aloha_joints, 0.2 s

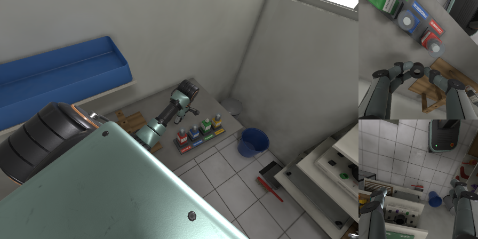R joints -6 77 124 76 -92 -57, 376 -404 367, 0 0 -100, 0 100 0, 126, tips 0 -75 146, 12 74 147, -12 74 147. L joints 12 13 94 2 -108 13, 470 349 202, -4 17 -98, -97 -26 -1, 20, tips 0 19 145, 12 -18 146, -12 -19 146. Torso joints 924. Base. Head 40 55. Camera 109 45 875, 44 37 -82, 64 -77 0
[0.211, 0.219, 1.642, 0.040, -1.885, 0.221, 0.16, 0.000, 0.019, 0.145, 0.012, -0.018, 0.146, -0.012, -0.019, 0.146, -0.102, 1.337, 2.159, 1.321, -1.614, -1.000, 1.00, 0.000, -0.075, 0.146, 0.012, 0.074, 0.147, -0.012, 0.074, 0.147, 0.924, 0.000, 0.000, 0.000, 0.696, 0.961]

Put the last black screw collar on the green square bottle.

[0.342, 0.129, 1.497, 0.005, -1.839, 0.237, 0.04, 0.000, 0.004, 0.139, 0.012, -0.008, 0.143, -0.012, -0.006, 0.142, -0.103, 1.339, 2.158, 1.322, -1.612, -1.000, 1.00, 0.000, -0.075, 0.146, 0.012, 0.074, 0.147, -0.012, 0.074, 0.147, 0.924, 0.000, 0.000, 0.000, 0.694, 0.961]
